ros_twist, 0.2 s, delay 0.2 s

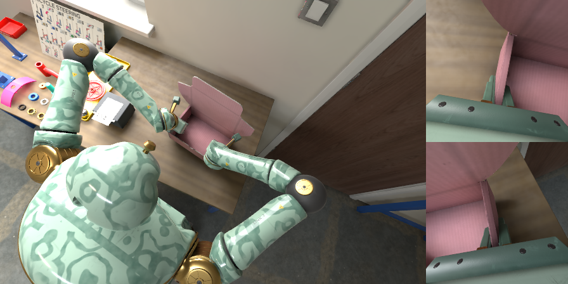R 511 -114 819, 50 -1 -87, -2 -100 0, 8. L 511 117 818, 50 -1 -87, -3 -100 0, 9. Base. Camera 191 -155 1641, 36 12 -93, 53 -84 10

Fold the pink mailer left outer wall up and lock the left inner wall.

right_twist: {linear: {x: -0.001, y: -0.001, z: -0.026}, angular: {x: 0.00, y: 0.00, z: 0.00}}
right_gripper: {position: 0.000}
left_twist: {linear: {x: 0.000, y: 0.000, z: -0.025}, angular: {x: 0.00, y: 0.00, z: 0.00}}
left_gripper: {position: 0.001}
cmd_vel: {linear: {x: 0.000, y: 0.000}, angular: {z: 0.00}}
